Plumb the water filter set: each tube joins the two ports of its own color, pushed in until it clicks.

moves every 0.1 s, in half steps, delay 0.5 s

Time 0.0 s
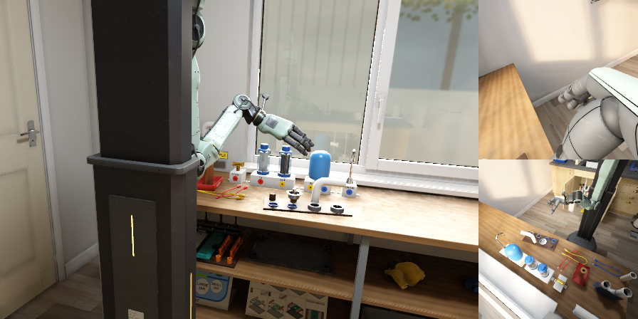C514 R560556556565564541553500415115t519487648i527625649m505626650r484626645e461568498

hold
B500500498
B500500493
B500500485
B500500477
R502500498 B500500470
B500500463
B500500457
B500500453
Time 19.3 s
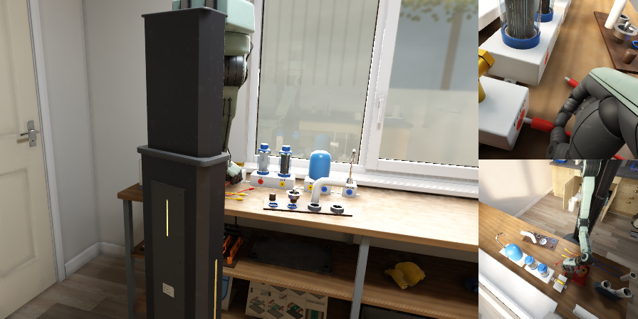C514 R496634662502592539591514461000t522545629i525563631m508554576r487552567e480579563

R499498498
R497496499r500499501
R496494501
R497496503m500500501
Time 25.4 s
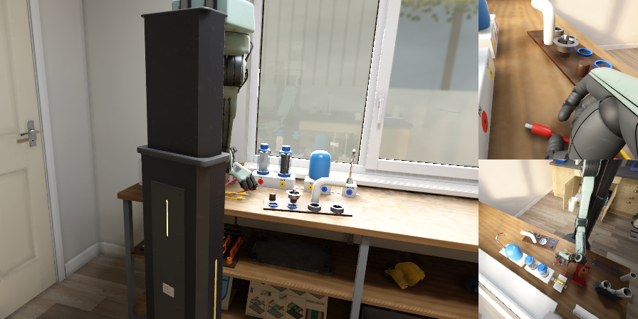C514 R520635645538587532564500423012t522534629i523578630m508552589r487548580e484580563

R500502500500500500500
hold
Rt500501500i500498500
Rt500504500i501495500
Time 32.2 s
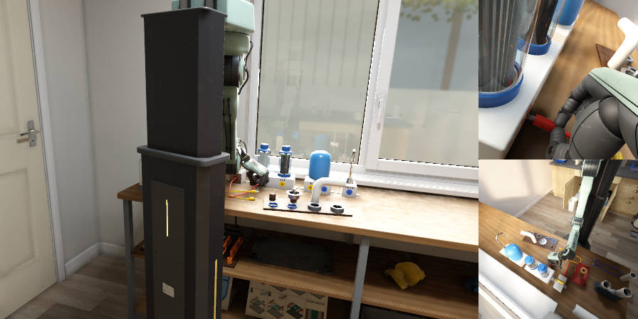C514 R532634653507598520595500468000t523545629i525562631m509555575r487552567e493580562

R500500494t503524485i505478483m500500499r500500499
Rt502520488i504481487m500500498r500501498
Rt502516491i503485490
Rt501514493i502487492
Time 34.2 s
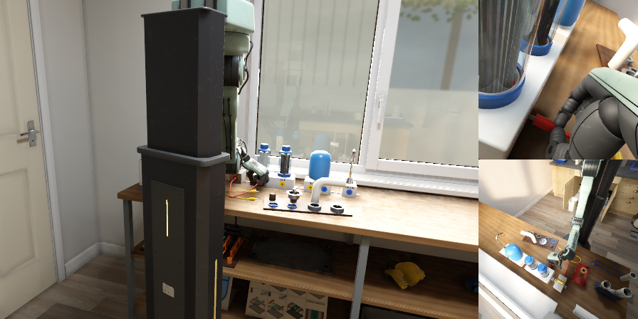C514 R532634654507598520595500468000t523545629i525561631m509555576r487552567e493580562

R505496519
R505496519
R504496522
R506496526
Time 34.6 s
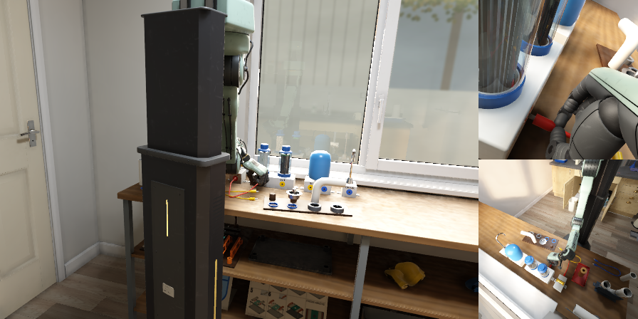C514 R532634654507598521595500469000t523546629i525561631m509555576r487552567e493580562

R506496528
R507494529
R508494531
R509494533
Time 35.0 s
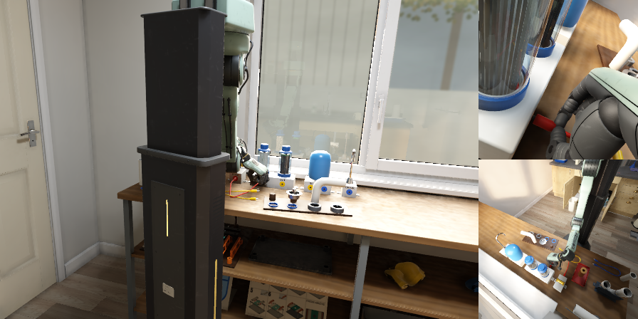C514 R532634655507598520595500468000t522546629i525562631m509555576r487552567e493579564

R505492530i506474479
R505492528
R502492521
R500494511
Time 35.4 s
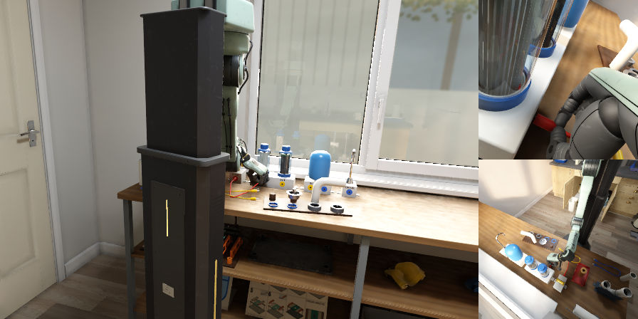C514 R533634656507598520595500468000t522546629i525562631m509555576r487552567e493579565

R499496503t504527481
R497496499
R497498499
hold
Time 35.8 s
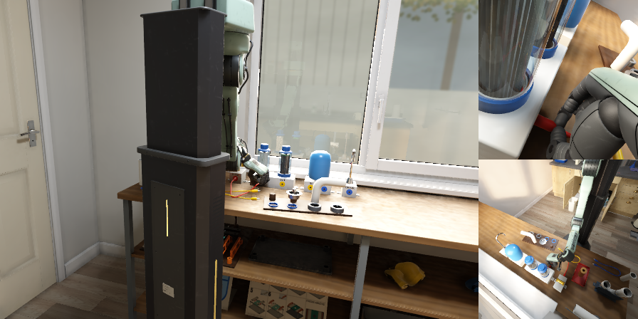C514 R533634657507598520595500468000t522546629i525562631m509555576r487552567e493578566

hold
Rt503524483i505477482m500499501r500500501
Rt502511492i502492492m500499506r500498506
Rt500495499i499510498m499498509r500500508
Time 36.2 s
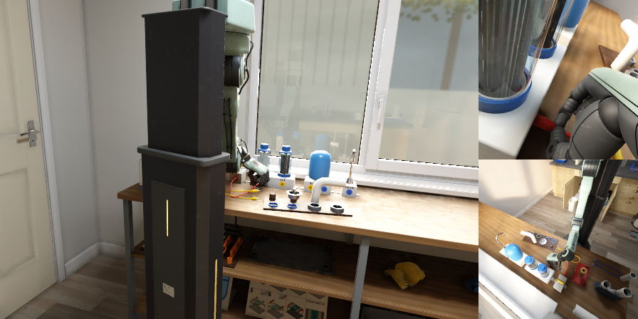C514 R533634656507598521595500469000t523546629i525562631m509555576r487552567e493579564

Rt500489500i498516500m499500507r500498510
Rt499486501i497517501m499500507r500498508
Ri498510501m500500503
Rt500497500i500502500m500500503
Rm500500502
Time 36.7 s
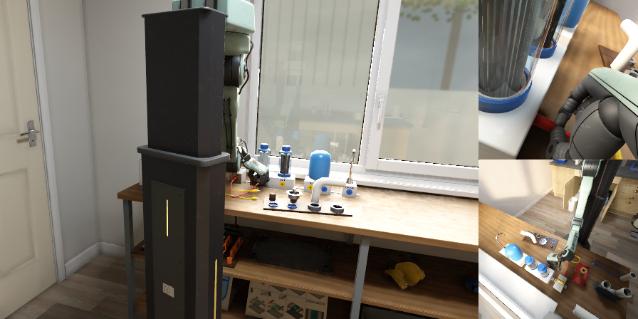C514 R533634656507598521595500468000t523546629i525562631m509554576r487552567e493579564

R495482498504498499500i500498500m500500502
R482450492514496497500t500501500m500500502
R465442481521494494500
R441460469526492494500
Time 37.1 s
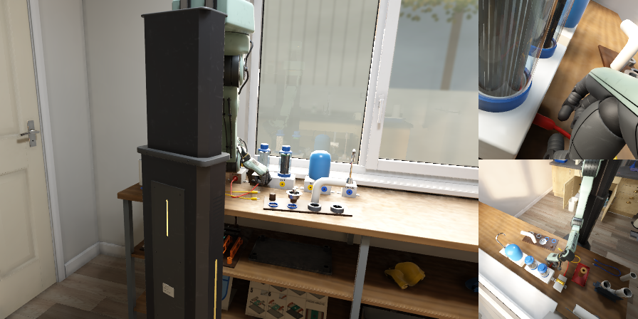C514 R533634656507598521595500469014t522534629i523580630m508553587r487548579e493579564

R420482460524492495500
R405496455520494497500
R398504454515494501500
R396506452509492501500
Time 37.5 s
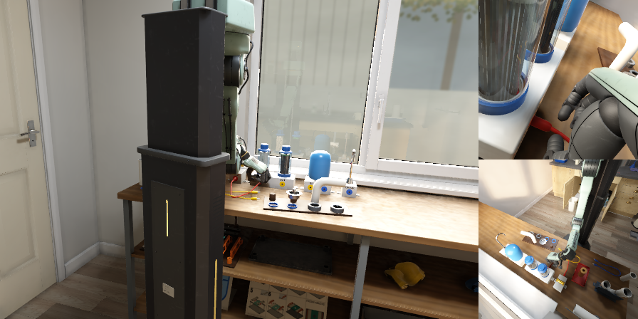C514 R531629656507596525595501470013t522534629i523578630m508553589r487548580e492581560

R395506450504492500500
R395508450502492499500
R398514454500494500500
R406520457499494498500
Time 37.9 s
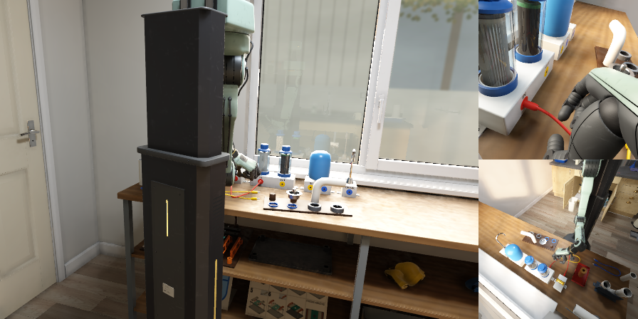C514 R514623648509590542597502475012t522534629i523578630m508553590r487548580e487588543

R416520460499494498500
R424522463502494499500
R442518473502496499500
R473510487
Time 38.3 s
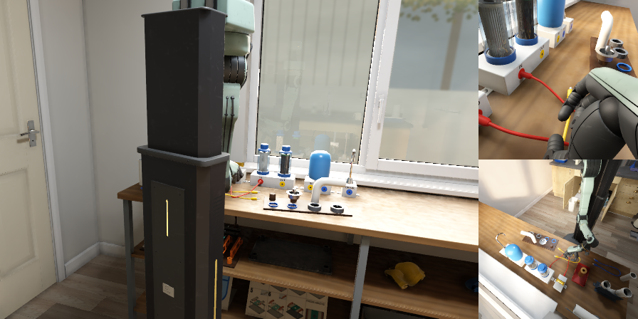C514 R494624639508588547598502480012t522534629i523578630m508553590r487548580e483591532

hold
hold
hold
R502516512488500502500
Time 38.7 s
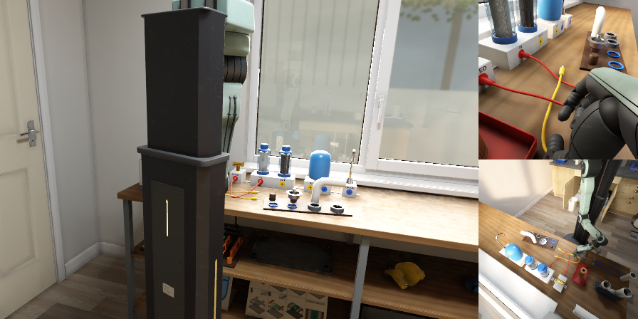C514 R472628628507587549599500485012t522534629i523578630m508553590r487548580e480592528

R505532524476498505500
R502534523480498503500
R502530512487500501500
R501526504
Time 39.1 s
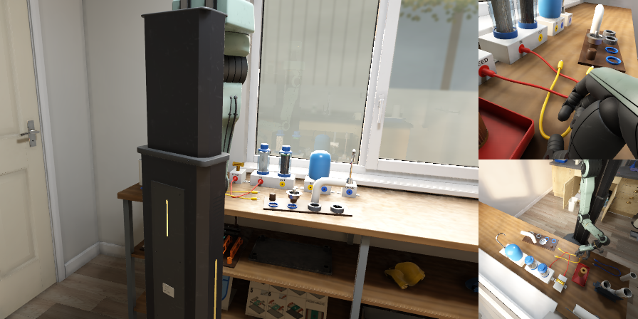C514 R469629627507587549599500485012t522534629i523578630m508553590r487548580e480592527

R500522500
R499512498
hold
hold
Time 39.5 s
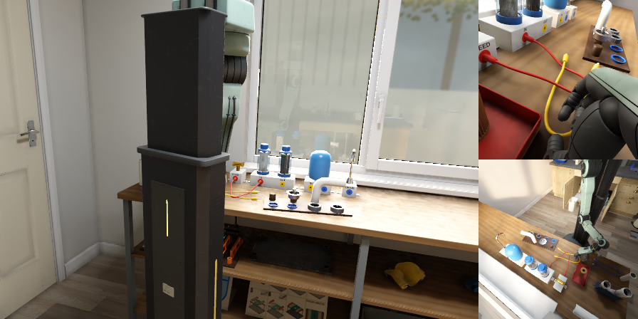C514 R470635630505592538599500486012t522534629i523578630m508553590r487548580e478590534

Rt500501500i500498500
Rt500504500i501495500
hold
Rt500504500i501495500
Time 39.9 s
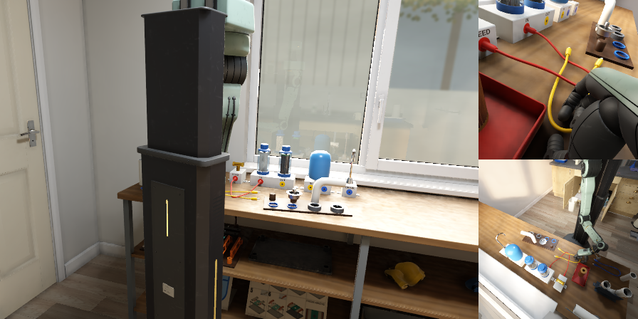C514 R470640630505593536599500486012t522534629i523578630m508553590r487548580e477590535

Ri500495500
Ri500495500
Rt500502500i501495500
Rt500503500i501495500
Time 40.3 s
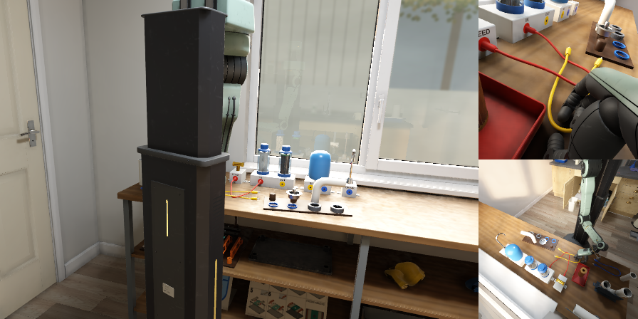C514 R470640630505593536599500486010t522536629i523577631m508553590r487548580e477590535

Rt500504500i501495500
Rt500504500i500495500
Rt499504500i500495500
Rt500505500i501495499
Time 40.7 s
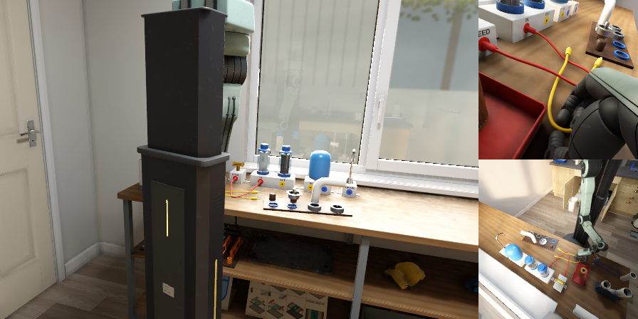C514 R470640630505593536599500486003t523540629i524570631m508553590r487548580e477590535

Rt500505499i501494498
Rt501506497i501494496m500500499r500500499
Rt502516490i503484489m500500497r500500497
Rt504525483i505476481m500500496r500500496
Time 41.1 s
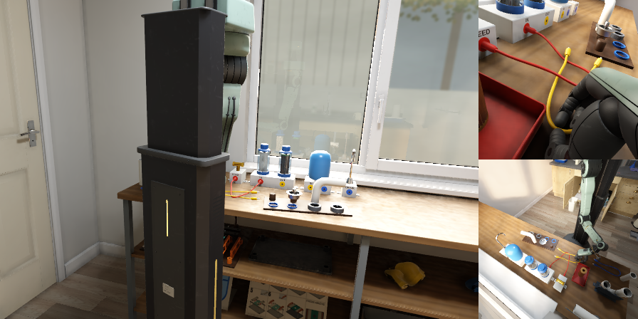C514 R470640630505593536599500486000t522543629i525565632m508553590r487548580e477590535

R498498501t504528481i506474479m500500496
R488480502501496497500m500500496r500500496
R474460506504494494500t504524485i505477483m500500496
R462456506503494492500t503520487i504480486m500500496r500500497
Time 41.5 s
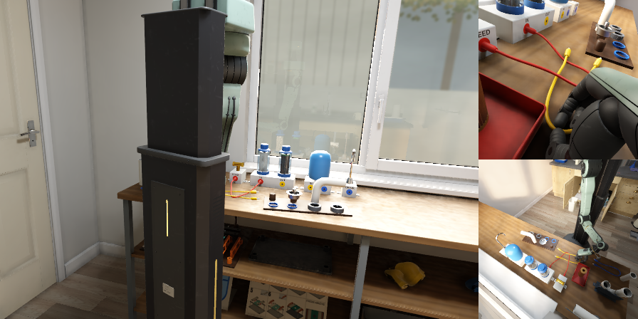C514 R470639630505593536599500486000t522544630i525564632m508553590r487548580e477590535

R454460509503492492500t502517490i503484489m500500496r500501497
R449464511504492494500t503519488i504482487m500500496r500501497
R449464511506492493500t503519489m500500497r500501497
R449466511505492492500t502515492i503485491m500500497r500501497
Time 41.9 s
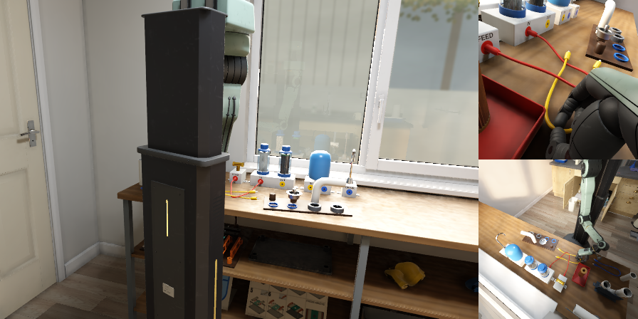C514 R468636631506593537599499488000t522545629i525563631m508553584r487548574e477590535

R449466511503492492500t502514492i503486491m500501497r500501497
R447466512504492494500r500501498
R447466512504494494500r500502499
R449468511506494493500
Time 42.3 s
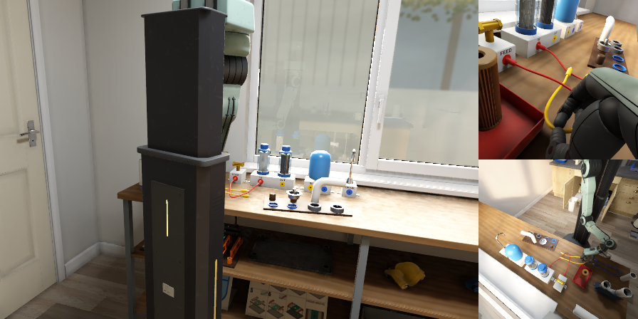C514 R458627633509591540600493493000t522545629i525563631m508553579r487549571e472589538

R449466513506492493500
R449466513504492494500
R451468512505492496500
R452470510507492495500
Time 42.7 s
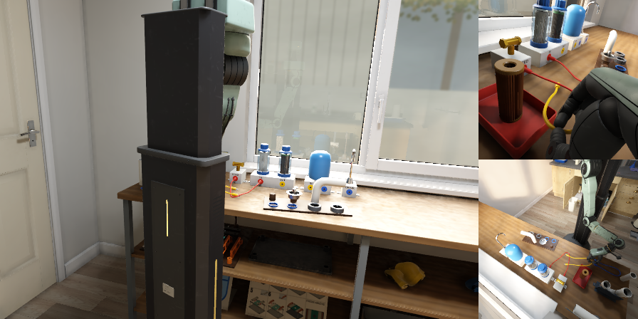C514 R446620635512589544599488499000t522545629i525563631m508554576r487551567e465586541

R457472510507494495500
R474482506
R493494503500498500500
hold
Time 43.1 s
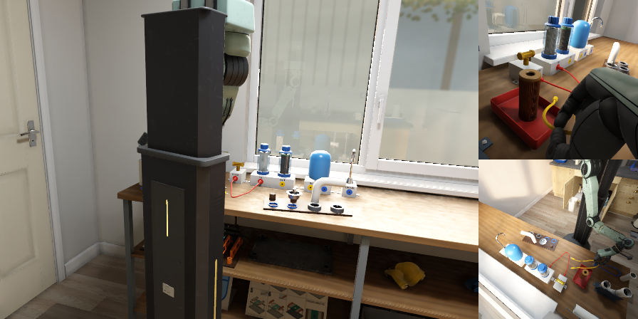C514 R436613638514587547598483503000t522545629i525563631m508554576r487552567e457582545

R502500499
hold
hold
R519468499500496496500
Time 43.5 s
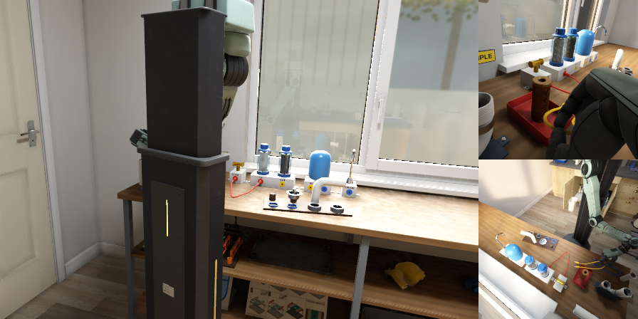C514 R427607640515585551598480506000t522545629i525563632m508554576r487552567e452579547

R540436497503492490500
R548426496502490489500t502516491i503485490
R549428498502488489500t503518489i504483488
R553432499501488491500t503521488i505480486
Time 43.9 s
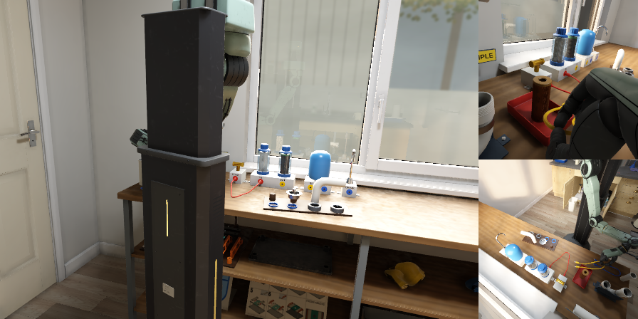C514 R427607640514585551598480507000t522545629i525563632m508554576r487552567e452579547

R559436498502488493500t503523486i505478484
R566438500501486497500t504525483i506476481
R574444497500484500500t504528481i506474479
R578450496501484502500
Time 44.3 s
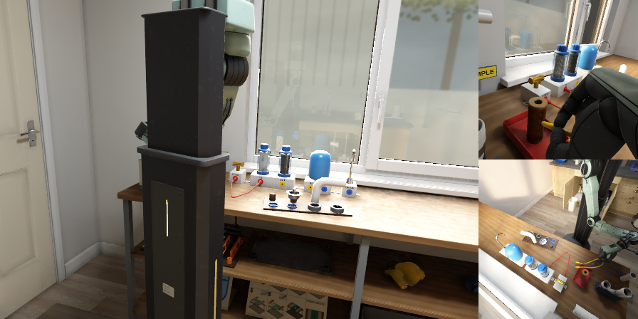C514 R436594640516584553596474513000t522545629i525563632m508554576r487552567e456582545

R578454496500484504500
R579462493498484505500
R580470491496482506500
R581474488494484507500
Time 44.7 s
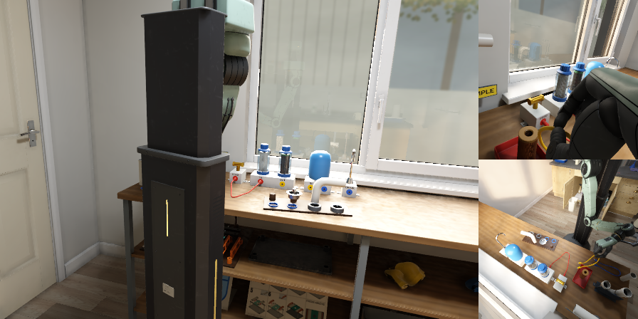C514 R449580640512583554593471523000t522545629i525563631m508554575r487552567e463585542

R580480484494484507500
R573486483494486507500
R566490483493488505500
R561492485493488505500
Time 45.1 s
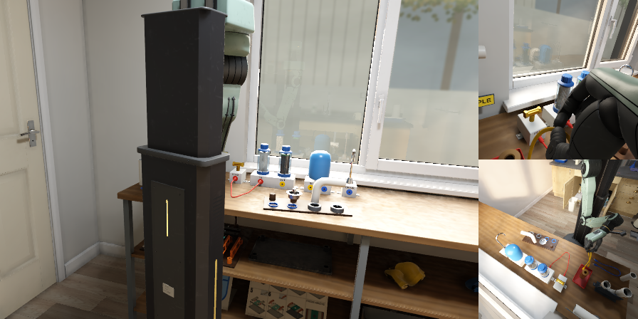C514 R464571639503584554590475535000t523545629i525563631m508554575r487552567e472588539

R555496487495490504500
R551498487494492502500
R550500485494492502500
R548500486494490502500
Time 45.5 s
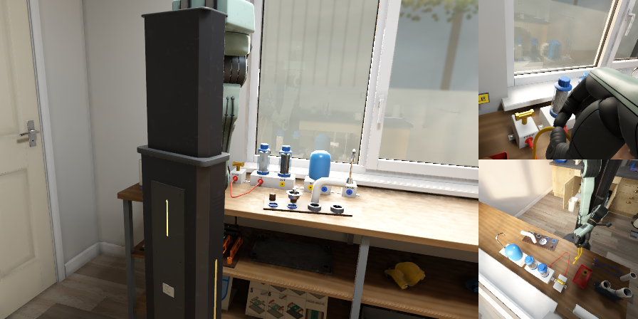C514 R483567635490587548586482549000t523545629i525563631m508554575r487552567e481590537

R546498486494492502500
R529498491496496501500
hold
R498500501500500500500t504526482i506475480
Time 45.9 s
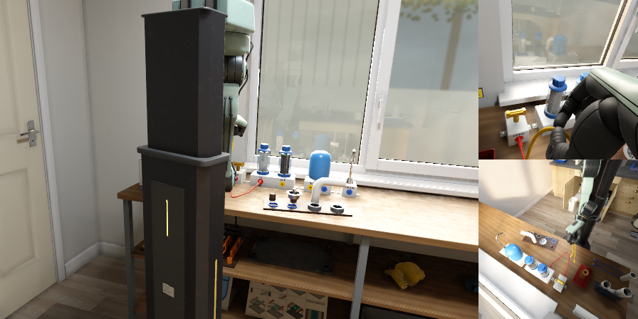C514 R495566631484589543582487556000t523545629i525563631m508554575r487552567e486591536

R498500501t503523486i505478484m500500499r499500499
Rt502519489i504482487m500501497r499501498
Rt502515492i503486491m500501498
Rt502514492
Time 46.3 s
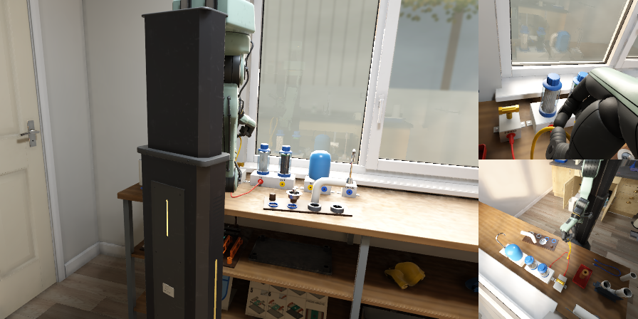C514 R503566629480590539579491561000t523545629i525563631m508554575r487552567e491590537

Rm500499502r500500501
hold
Rr500499501
hold
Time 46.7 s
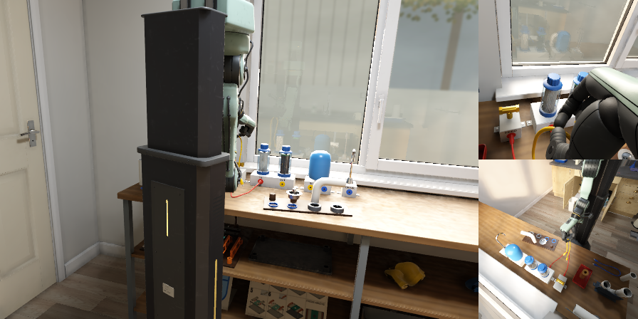C514 R502566629480590540579491561000t522545629i525563632m508555574r486553566e491590537

hold
hold
hold
hold
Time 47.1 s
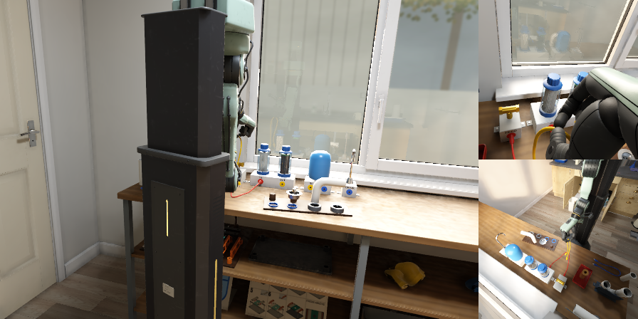C514 R502566629480590540579491561000t522545630i525563632m508554575r486553567e491590537

hold
hold
hold
hold
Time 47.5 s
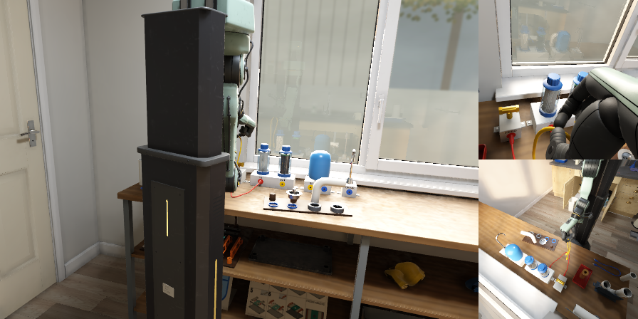C514 R502566629480590540579491561000t522545630i525563632m508554575r486552567e491590537

hold
hold
hold
R530500510496494500500
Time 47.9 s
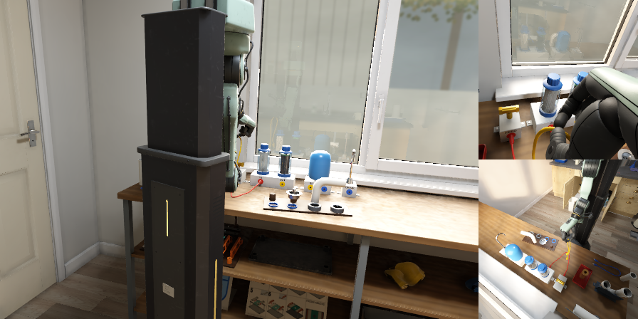C514 R502566629480590540579491561000t522545630i525563632m508554575r486552567e491590537

R560500517489488500500
R572500519487488499500t502517490i503484489
R570500520489488498500t502520488i504481486
R566500522489488498500t503522486i505479484
R564500520489488498500t504525484i505477482
R562502521490488495500t504527482i506475480
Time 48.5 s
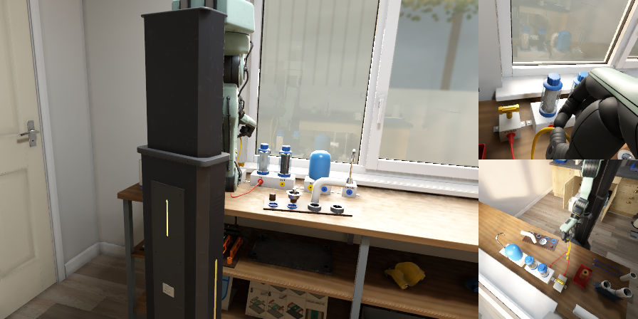C514 R505566630480590538578491562000t522545630i525563632m508554575r486552567e492590538

R559504524493490494500t504528481i506474479
R555506526496492495500
R551508525496492495500
R549508526495494493500
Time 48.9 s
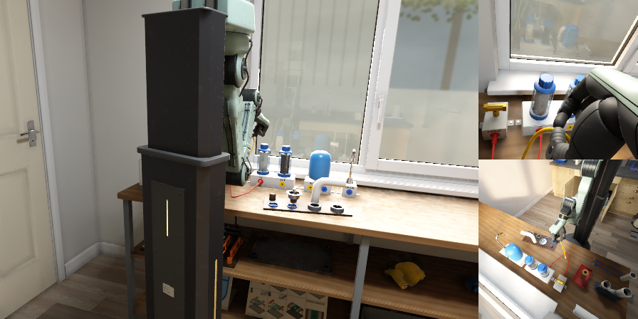C514 R520566634477594527571497570000t523545629i525563632m508554575r486552567e501586548

R548508529497494493500
R545512528498494494500
R541514523497494497500
R532518517497496497500
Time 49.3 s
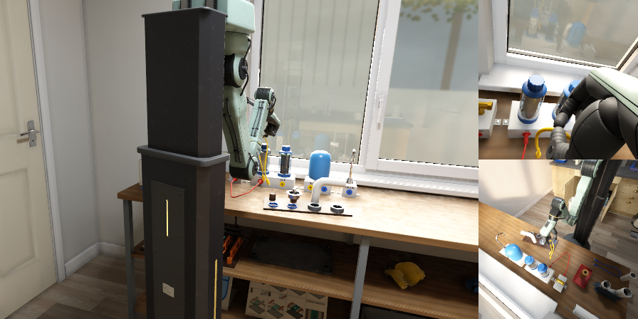C514 R534568639478596519565500576000t522545629i525563632m508554575r486552567e509582555

R522526513497496497500
R510532505497498499500t504526482i506475480
R500536494498500501500t503524484i505477482
R490534480496500501500t503522487i505479485
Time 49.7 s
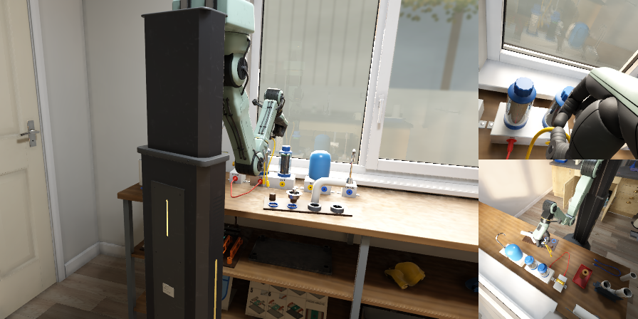C514 R543570644481597514561500580000t522545629i525563632m508554575r486552567e514579559

R482528470495500504500t502518490i504483488m500501499r500501499
R473522459493500505500t502514492i503486491
R465520449493500505500
R461524442493500505500t502516491i503485490m500499501r500500501
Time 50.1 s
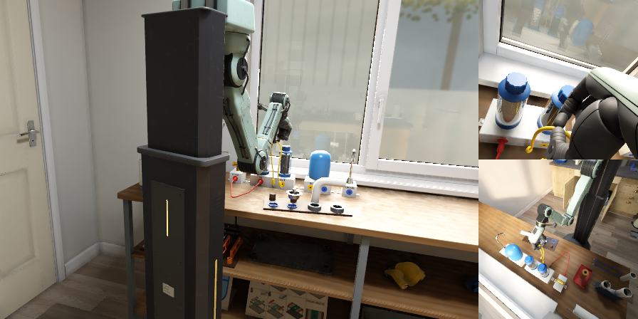C514 R550576648481598510557502582000t522545629i525563632m508554575r486552567e516578559

R458528437491500505500t502519489i504482487
R457536433488500507500t503521487i505480485
R457544433488500509500t503524485i505478483
R458550437488500509500t504526483i506476481
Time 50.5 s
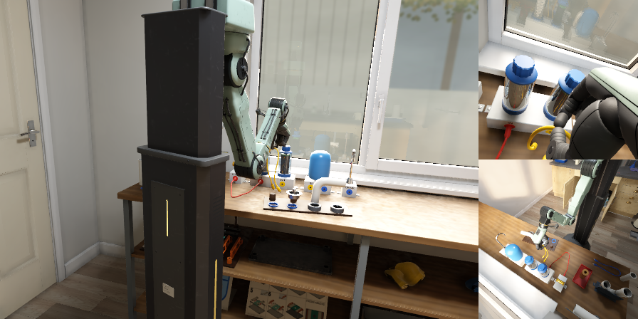C514 R547582643479598507557506582000t522545630i525563632m508555575r486552566e513582553

R459556439488500509500
R461564444488500509500t503523485i505478483
R465570449488500507500t502519488i504482487m500501499r500500499
R470572456488500507500t502515491i503485490
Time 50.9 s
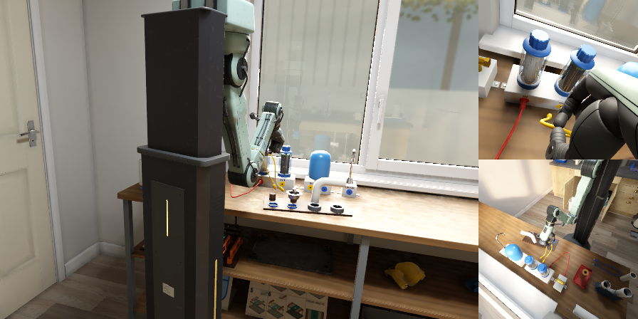C514 R538587629476597502557513581000t523545630i525563632m508554575r486552567e507587543

R475574463488500507500t502514492i503486491
R480570469490500506500
R484564474491500504500m500499501r500500501
R486558482494502502500
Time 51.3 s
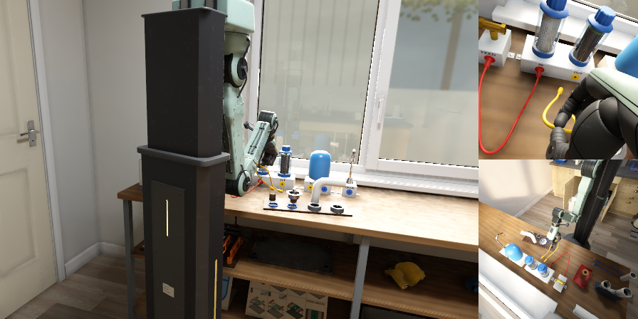C514 R528599614470595494557523579000t522545630i525563632m508554575r486552567e499592529

R489552487494502502500
R492546490t502516491i503485490
R493544492496500501500t502515492i503486491
R493542494496502501500
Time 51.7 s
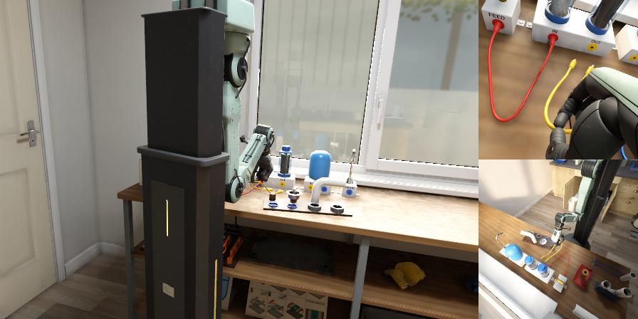C514 R521617604464592485555534576000t522545630i525563632m508555574r486552566e493593518

R493538494496502501500
R494524496
hold
hold
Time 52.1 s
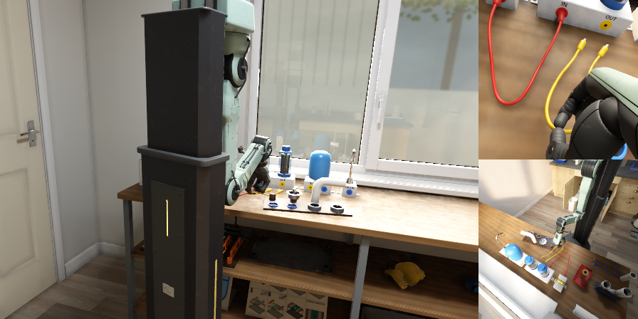C514 R518629600463591481555538574000t522545630i525563632m508554575r486552567e490594513

hold
Rt502514492r500499500
Rt501509494i502493493m500499503r501498503
Rt500498497i499505497m500498508r501499506
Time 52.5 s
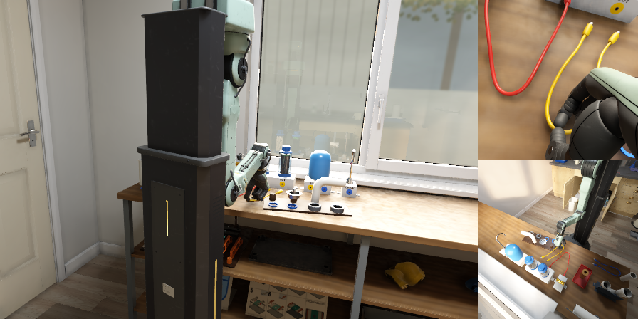C514 R517637599461590479555541573000t522545630i525563632m508554575r486552567e489594511

Rt500491500i498514499m500500510r501497509
Rt499489501i497515500m500501510r500499507
Rm500500504r500499506
Rt500497500i499507501m500500503r500499504
Ri499505501m500500502
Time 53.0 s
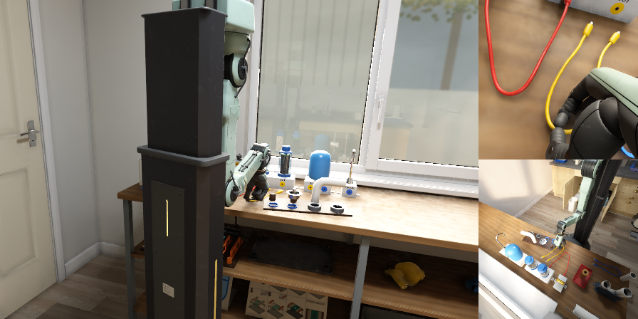C514 R517637599461590479555541573000t523545630i525563632m508553576r486551568e489594511

R502500499500504500500i499505501
R509482496507520495500
R517462494514536492500m500500501
R519456499517542489500i500498501
